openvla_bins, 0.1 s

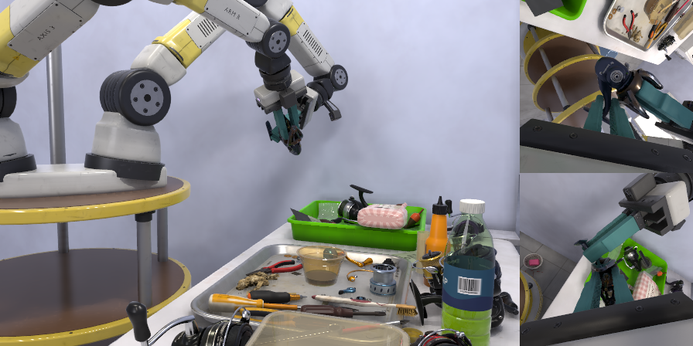R 74 -105 1160, 22 69 69, 86 -48 20, 21. L 45 -100 1209, -60 63 -49, 10 -55 -83, 13. Camera 314, 1 -99 -12

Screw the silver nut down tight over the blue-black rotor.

128 128 128 128 128 128 0 128 128 128 128 128 128 0
